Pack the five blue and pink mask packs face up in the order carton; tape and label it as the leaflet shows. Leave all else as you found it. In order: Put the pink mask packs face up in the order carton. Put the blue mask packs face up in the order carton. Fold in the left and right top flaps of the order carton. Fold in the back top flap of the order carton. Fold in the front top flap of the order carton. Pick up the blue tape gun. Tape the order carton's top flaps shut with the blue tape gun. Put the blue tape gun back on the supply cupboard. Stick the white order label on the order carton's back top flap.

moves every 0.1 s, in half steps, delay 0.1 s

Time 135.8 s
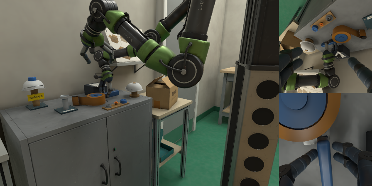C515 R443573512487599501428490569025t500478646i512520647m488521647e517490500 L453515445505576564400508499084t500551646i512450647m488450646e535519382

Ri500494500m500494500
Ri500499500m500494500
Rm500494500
Rt500506498i500495498m500496498
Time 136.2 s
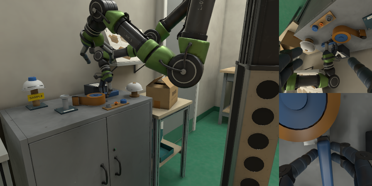C515 R443573512487599501428490569020t500478646i512516647m488516647e517490500 L453515445505576564400508499084t500551646i512450647m488450646e535519382

Rt500518493i500485494m500488495
Rt500528486i500477490m500480490
Rt500531483i500475488m500477488
Rt500529485
hold
Rm500477489
hold
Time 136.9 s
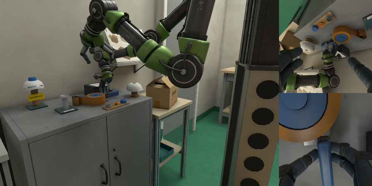C515 R443573512487599501428490569016t500482644i512514646m488514646e517490500 L453515445505576564400508499084t500551646i512450647m488450646e535519382

hold
hold
hold
R504494498
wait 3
R501492502505500507500
R498488505513500514500
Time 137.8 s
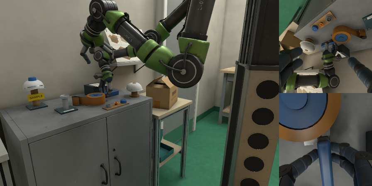C515 R443573512487599501428490569016t500482644i512514646m488514646e517491500 L453515445505576564400508499084t500551646i512450647m488450646e535519382

R494482507521500524500
R494476507528500529500
R497472503530500533500
R501472502532500534500
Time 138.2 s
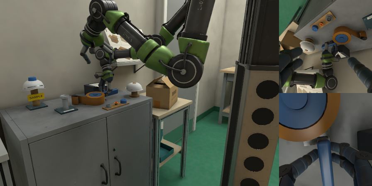C515 R441571513477597510430476567015t500482644i512514646m488514646e525498497 L453515445505576564400508499084t500551646i512450647m488450646e535519382

R504472498532500534500
R505472496533500536500
R508474494531502537500
R511476491531500537500
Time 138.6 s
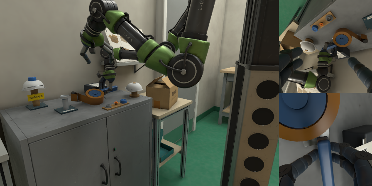C515 R441567514460587527436452560015t500482644i512514647m488514646e537507491 L453515445505576564400508499084t500551646i512450647m488450646e535519382

R515478489531500537500
R516480487531500537500
R518482486531500537500
R520484485533500536500
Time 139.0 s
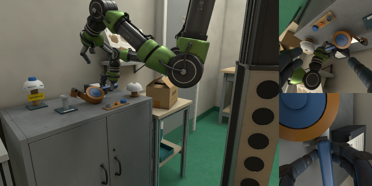C515 R442563513444572542448430549015t500482644i512514647m488514646e550514486 L453515445505576564400508499084t500551646i512450647m488450646e535519382

R520484485533500536500
R521486482532500534500
R521482482530500535500
R522480480530500535500
